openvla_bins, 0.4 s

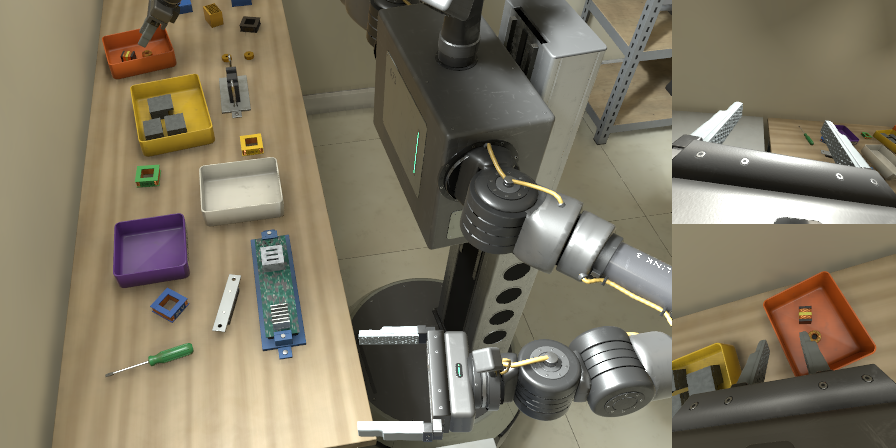R -486 -477 1657, -58 58 57, -12 -76 64, 43. L 39 189 787, -100 3 8, 4 -75 66, 110. Base. Camera 1049, -1 -65 -76

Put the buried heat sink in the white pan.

162 180 80 130 103 97 100 128 128 128 128 128 128 255 128 128 128
